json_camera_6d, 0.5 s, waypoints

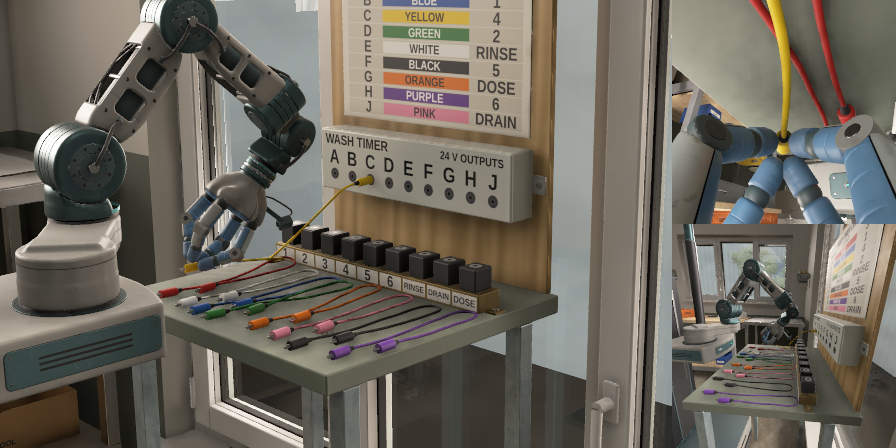R -233 54 1874, -59 81 -7, -21 -23 -95, 11, tips 0 -19 156, 19 0 156, 0 11 153, -12 0 154. Base. Camera 523, -2 -97 -23
{"arm": {"position": [-0.233, 0.054, 1.874], "rotation": [0.784, 0.543, -0.301, -0.206, -0.230, -0.951], "gripper": 0.011, "thumb": [0.000, -0.019, 0.156], "index": [0.019, 0.000, 0.156], "middle": [0.000, 0.011, 0.153], "ring": [-0.012, 0.000, 0.154]}, "base": [0.000, 0.000, 0.000]}

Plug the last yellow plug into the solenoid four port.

{"arm": {"position": [-0.174, 0.003, 1.863], "rotation": [0.945, 0.238, -0.226, -0.266, 0.153, -0.952], "gripper": 0.000, "thumb": [0.000, -0.011, 0.151], "index": [0.004, 0.000, 0.148], "middle": [0.000, 0.001, 0.148], "ring": [-0.003, 0.000, 0.148]}, "base": [0.000, 0.000, 0.000]}
